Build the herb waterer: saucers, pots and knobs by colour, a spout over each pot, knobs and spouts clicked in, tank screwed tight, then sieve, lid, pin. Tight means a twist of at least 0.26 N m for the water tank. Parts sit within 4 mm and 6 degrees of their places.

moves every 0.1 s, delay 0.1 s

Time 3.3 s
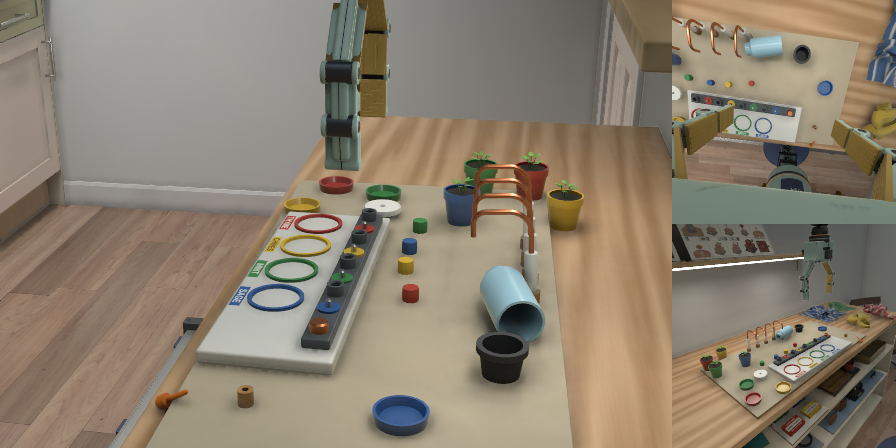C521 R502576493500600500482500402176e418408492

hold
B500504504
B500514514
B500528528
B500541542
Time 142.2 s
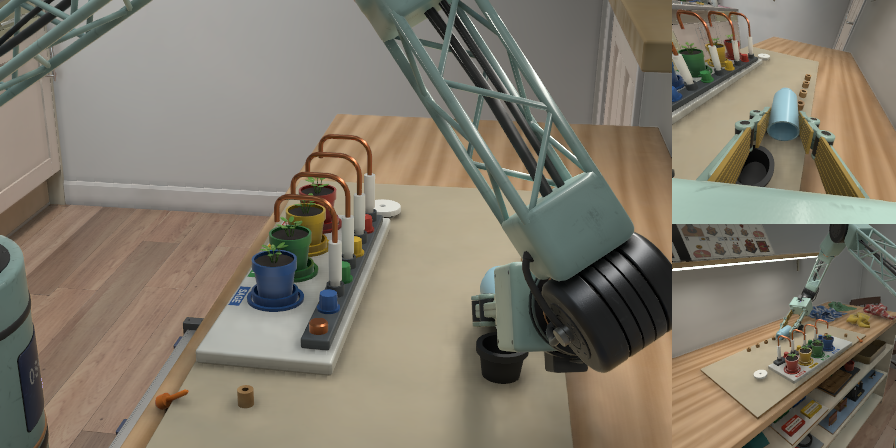C521 R546627497495547588600500505054e480503468

R486473500493499499500
R476472499488499499500
R468476499484499498500
R464483498481498499500
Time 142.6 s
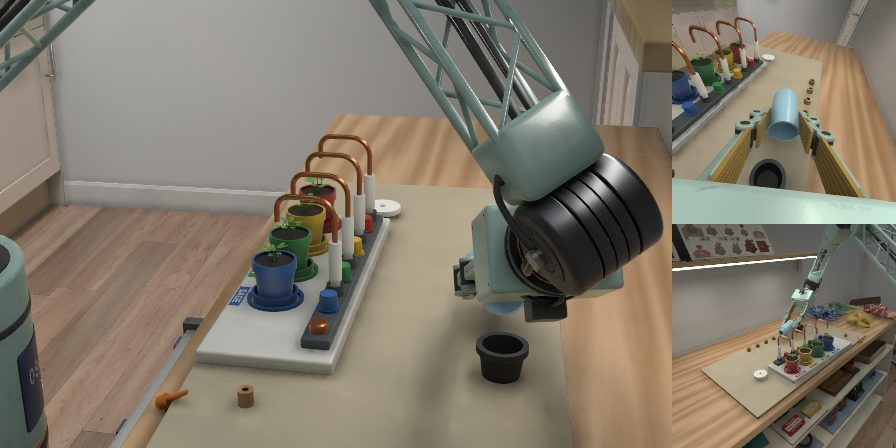C521 R538616497497559581600498505054e469484475

R463486499480497499500
R464487499480497499500
R466486498480497499500
R469486497479498500500
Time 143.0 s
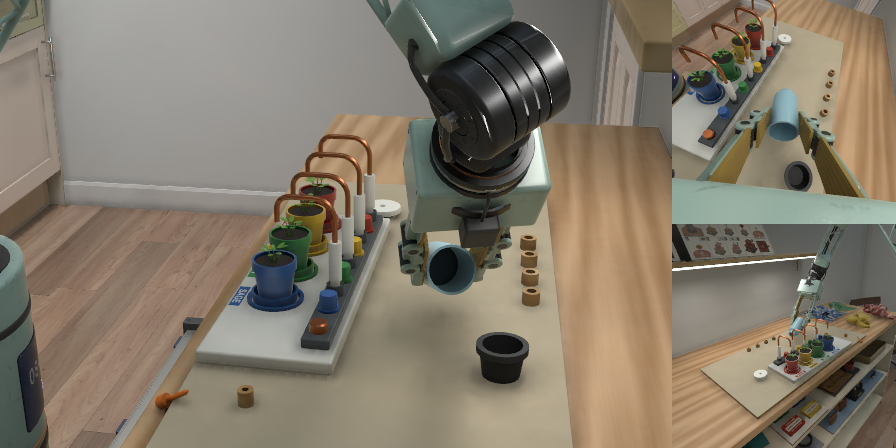C521 R524612497498576565600496507054e456468485

R473486497479497500500
R476486497479497499500
R478487496480498499500
R479486496480499499500
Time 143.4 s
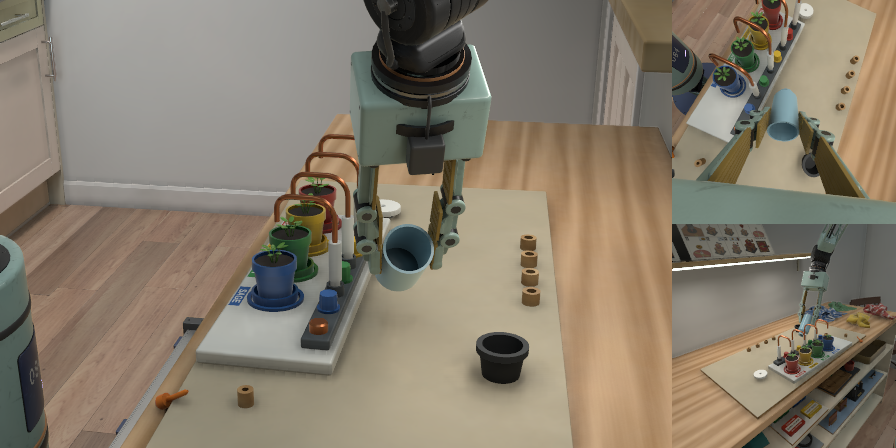C521 R513606495499592540599496510054e439451501

R480487495480499499500
R481486495479498499500
R483486495479498499500
R484486495480499499500
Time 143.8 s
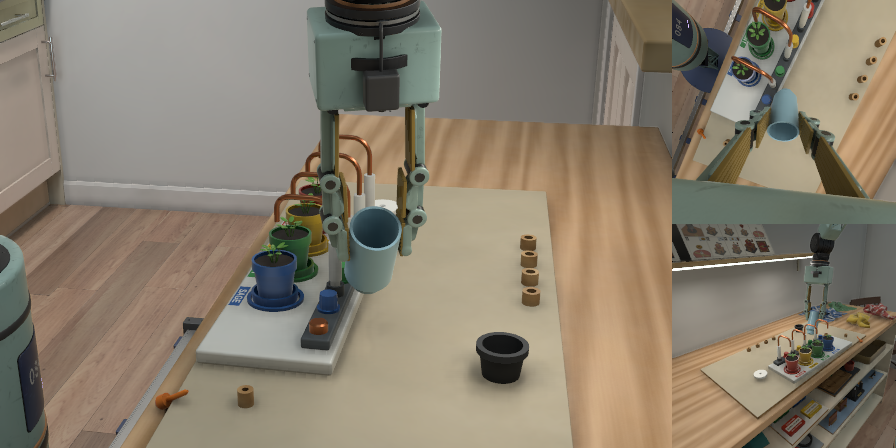C521 R504600493502600509599497513054e420438519

R485487495480499499500
R485487495480499499500
R485486495480499499500
R485487495480499499500
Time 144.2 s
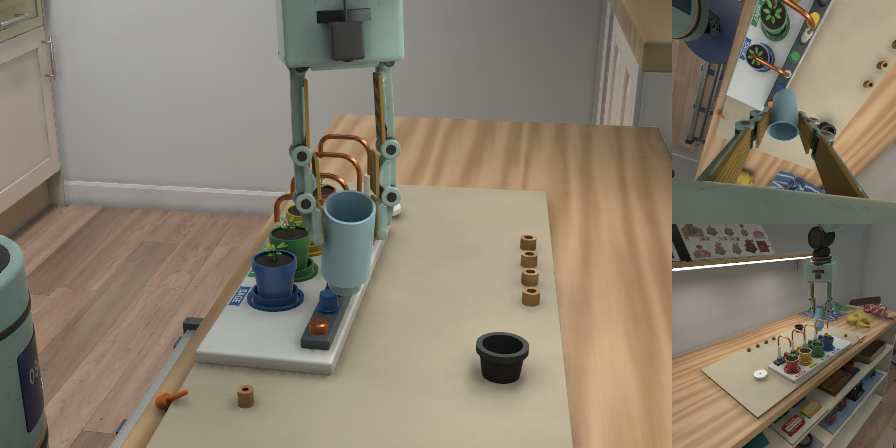C521 R497595491505598481599498515054e409433530

R485490495481499499500
R487495496482499499500
R490504496486499499500
R494513498490499499500
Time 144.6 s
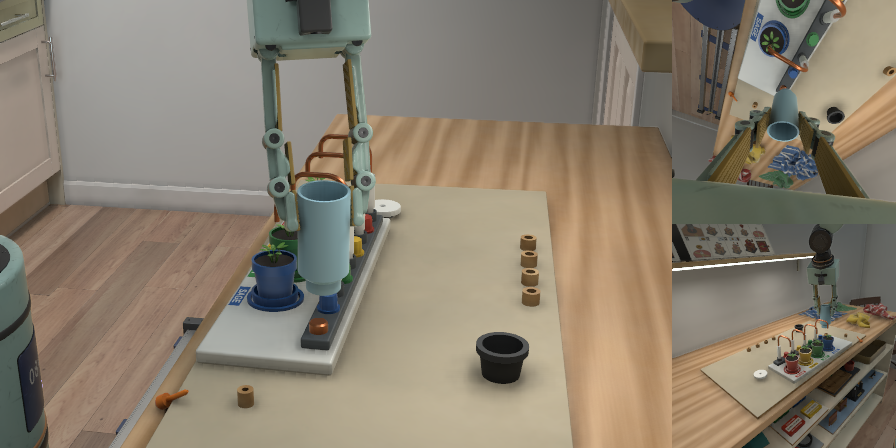C521 R492592489508591460599499517054e404431536

R497516499495500500500
R499513500
R500509500
hold
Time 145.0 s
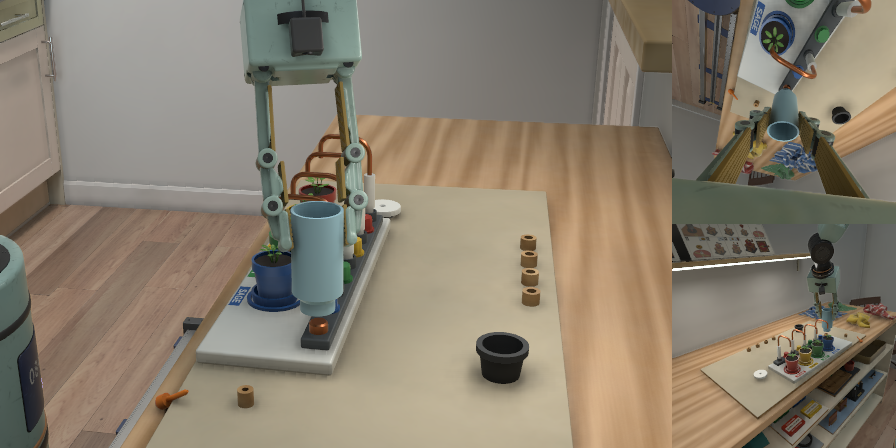C521 R491599489508588454598500517054e409433537

R500501500
hold
hold
hold
hold
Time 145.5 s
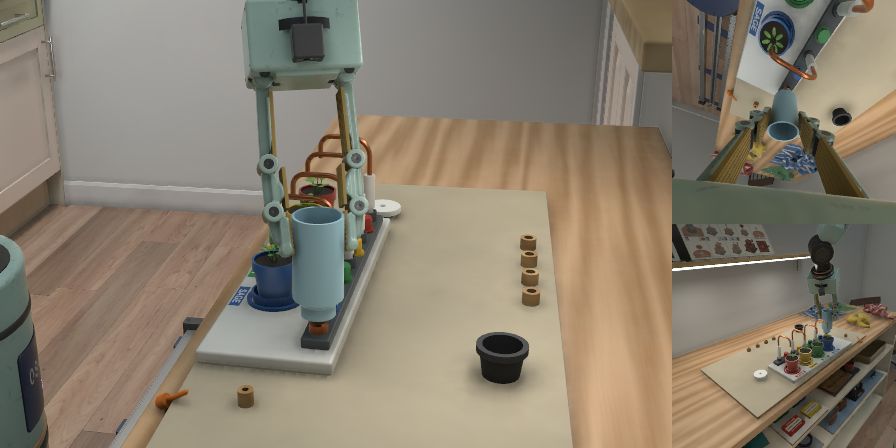C521 R491599489508589454599500517054e410433537

R500502500
R500504500
R500505500501500500500
R500505501
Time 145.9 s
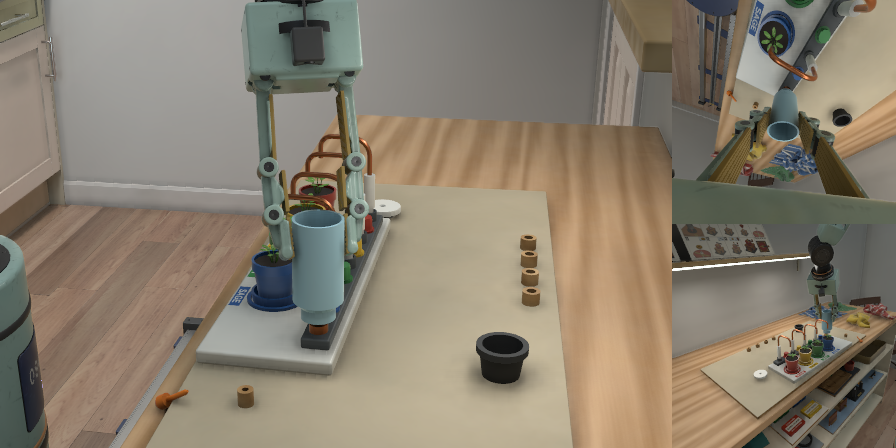C521 R491601489508589455599500517054e411433537

R500506501
R500506500
R500505500
R500505500501500500500
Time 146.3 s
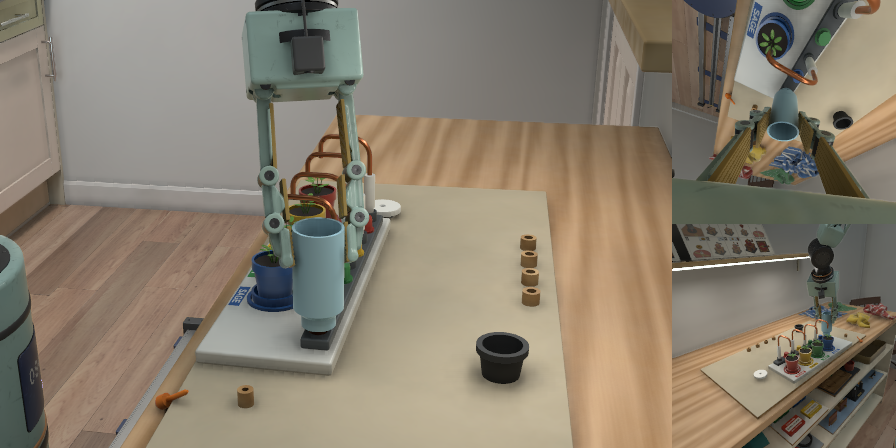C521 R491603489509589455599499517054e413434537

R499506500
R500500500500500500500
hold
hold
hold
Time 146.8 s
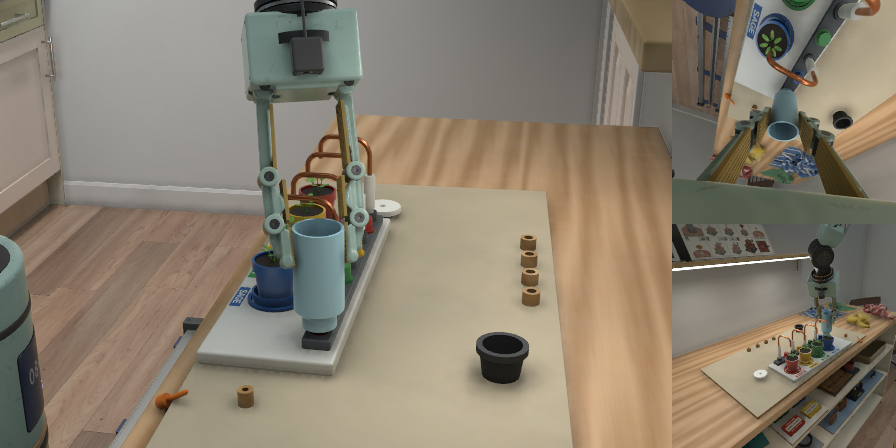C521 R491603489508589455599499517053e413434537

hold
hold
R500500499501500501512
hold
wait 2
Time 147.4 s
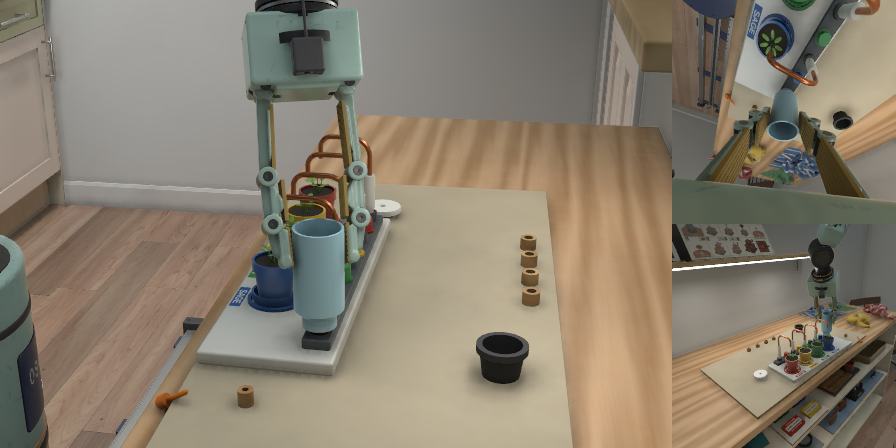C521 R491603489508589456599500517063e413434536

R499500500501500500500
R499500500504500501500
R499500499507500502500
R501500498512500502500
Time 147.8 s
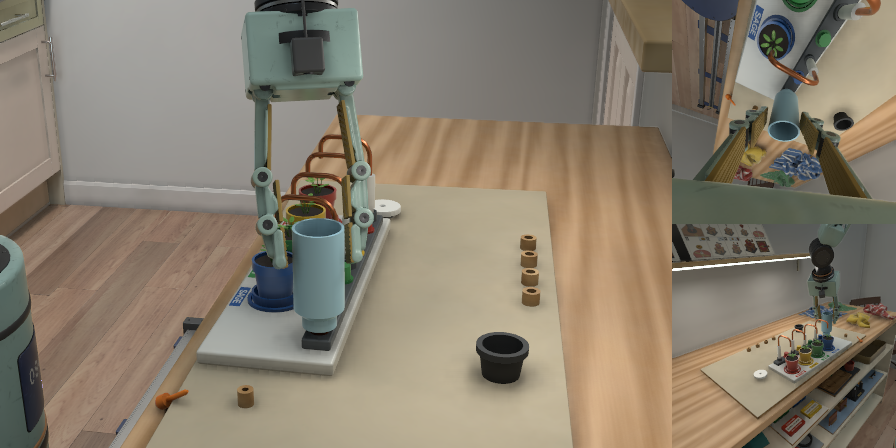C521 R491603489507590458599500517066e412433536

R500500498516500503500
R501499497518500503500
R501500498518500503500
R501500498517500503500
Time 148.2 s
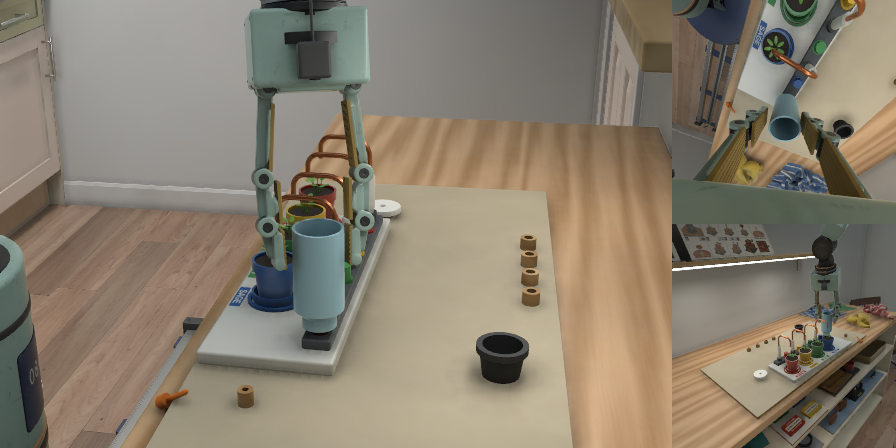C521 R491603488503598479599501517066e411434528

R501500498515500503500
R501500499512500502500
R500500500508500501500
R500500500504494501500
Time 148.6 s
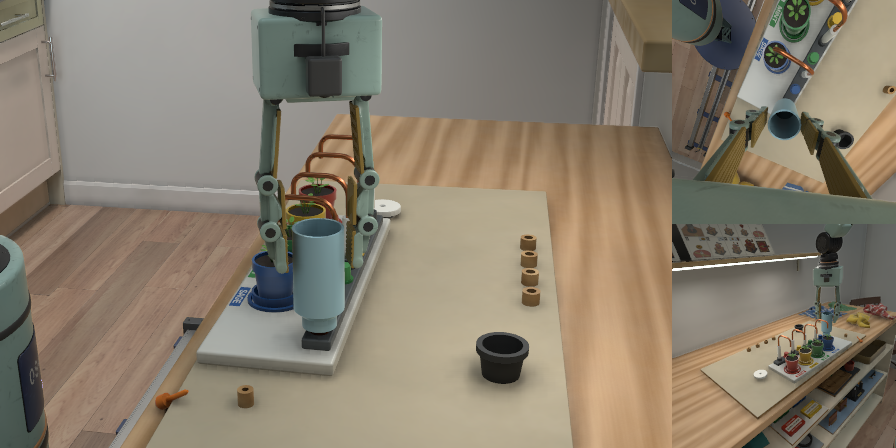C521 R491602487500600497599501517066e413435522

R500500500501486500500
R500500500500477500500
R499500500500470499500
R500500499500466500500
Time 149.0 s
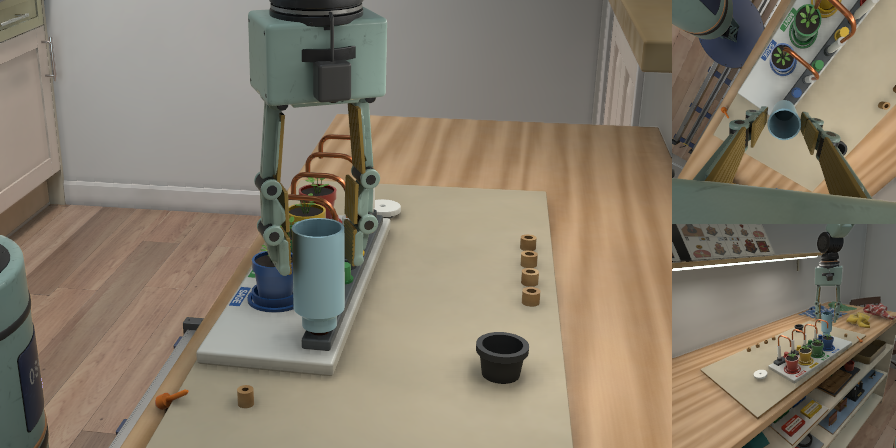C521 R491602487499600501594500535066e414435521

R499500500500466500500
R501500500500472500500
R500500500500479500500
R500500500500488500500
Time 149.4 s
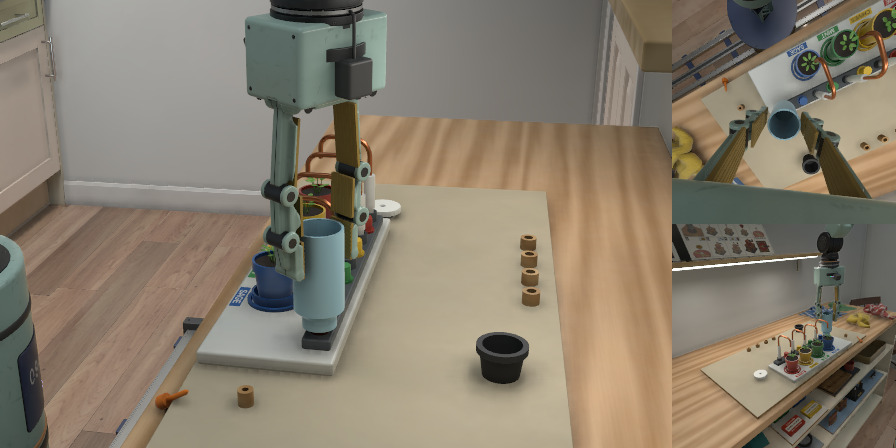C521 R491603487499600501568500573066e414436521

hold
R500500500
hold
R500500500500500500485
R500500500
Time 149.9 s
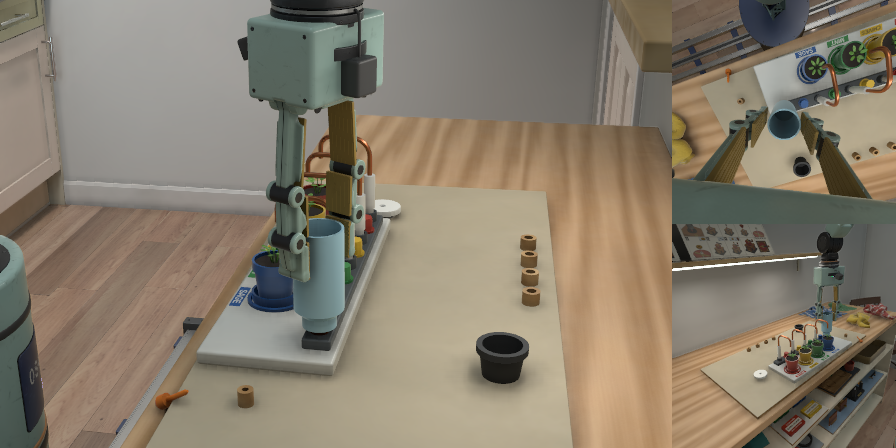C521 R491603487499600501560500580066e414436521

hold
hold
R500500500500501500500
R500500500500507500500
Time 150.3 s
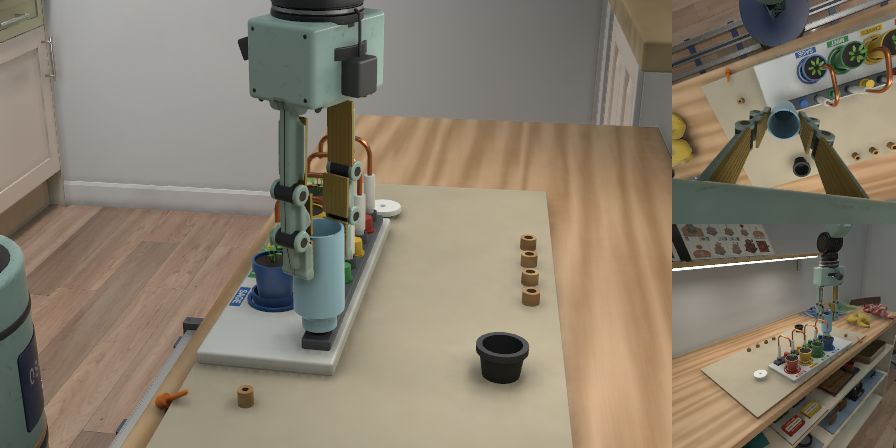C521 R491603487499600501560500580054e414436521

R500501500500514500496
R500501500500526500500
R500501500500536500500
R500501500500542500500
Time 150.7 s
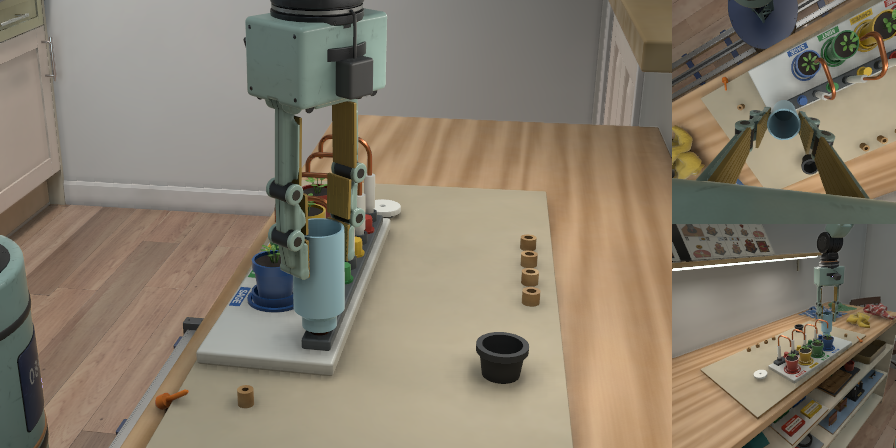C521 R491603487499600501575500566054e414436521

R500501500500542500500
R500501500500542500500
R500501500500543501500
R499501500500543501500
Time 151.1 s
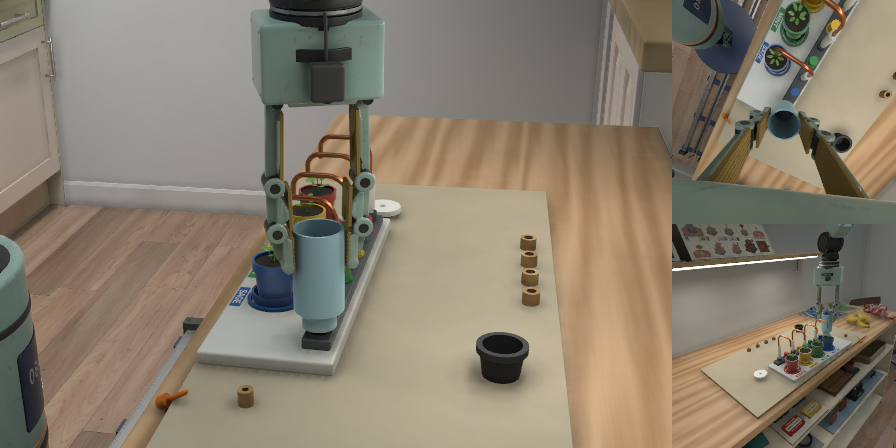C521 R491603487500600501599500512054e414435521

R499501500500543501500
R499501500500543501500
R499501500500542502500
R499501500500542502500
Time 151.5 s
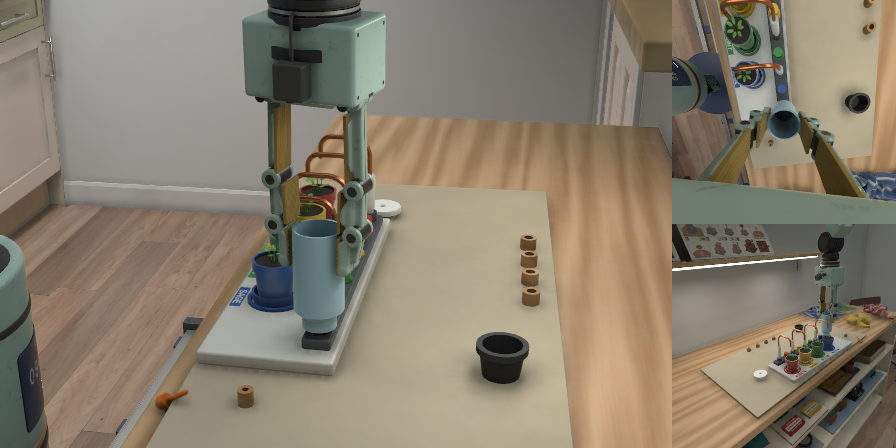C521 R491603487500600501583500444054e414435521

R499501500500543502500
R499501500500543502500
R499501500501543502500
R499501500501543501500
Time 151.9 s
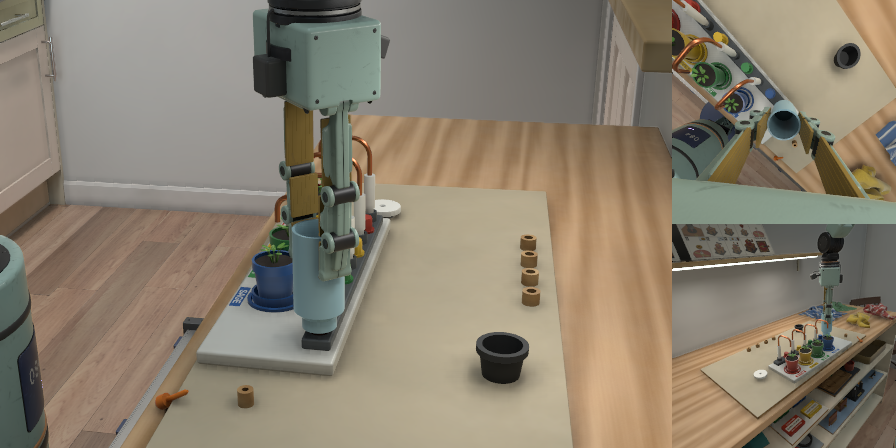C521 R491603487500600500535500406054e414435521

R499501500501542501500
R499500500501542501500
R499500500501543501500
R498500501501543501500
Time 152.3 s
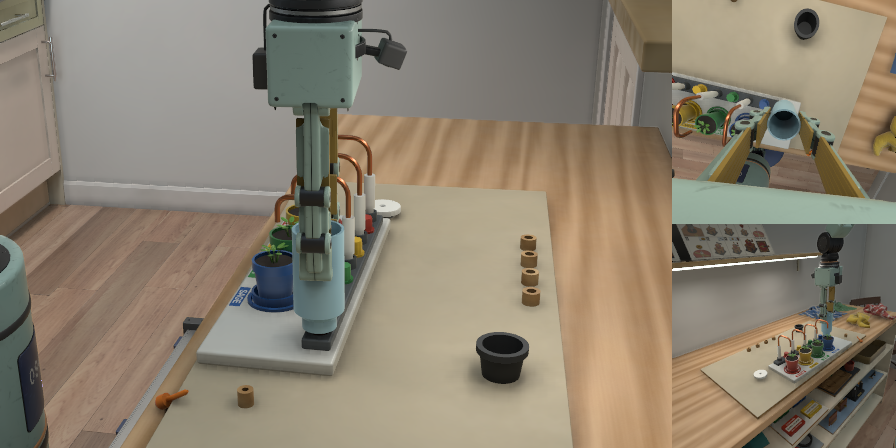C521 R491603487500600500474500403054e414435521

R499500501501543501500
R499500501501543501500
R499500501501543501500
R499500501501542501500
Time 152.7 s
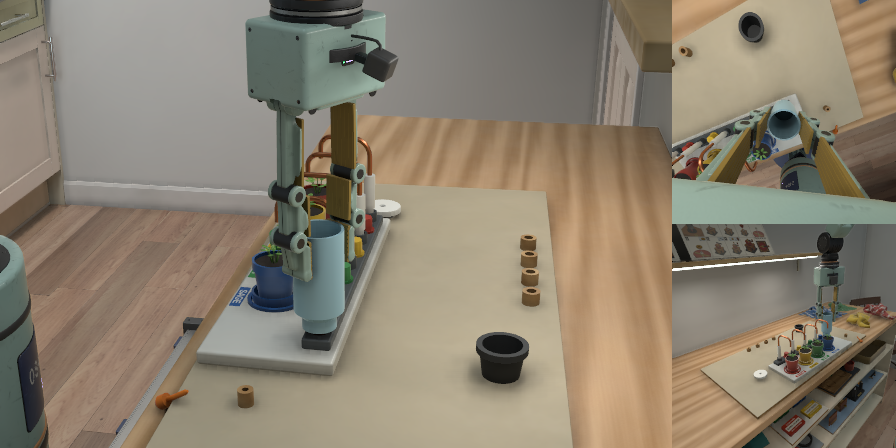C521 R491603487499600500423500437054e414436521

R499500501500542501500
R499500501500543501500
R499500501500543501500
R499500501500543501500
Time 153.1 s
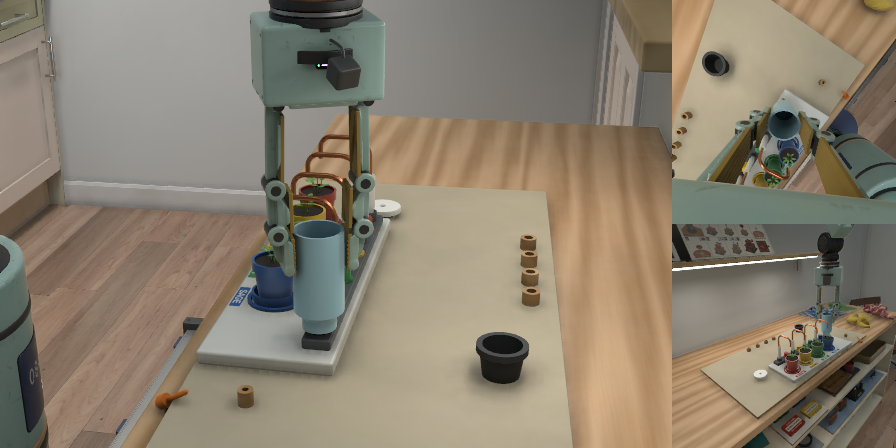C521 R491603487500600501400500494054e414435521

R499500501500543501500
R500500501500543501500
R500500501500542501500
R500499501500542501500
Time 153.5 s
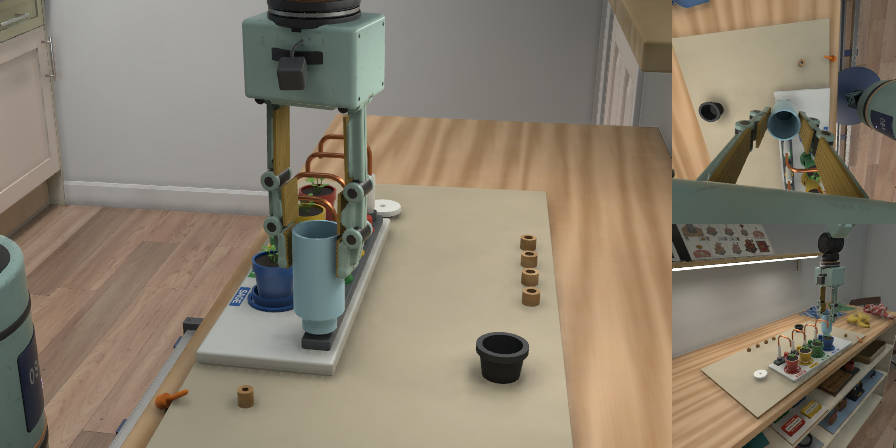C521 R491603487500600501412500547054e414435521

R500499501501543501500
R500499501501543501500
R500499501501543501500
R500499501501543501500
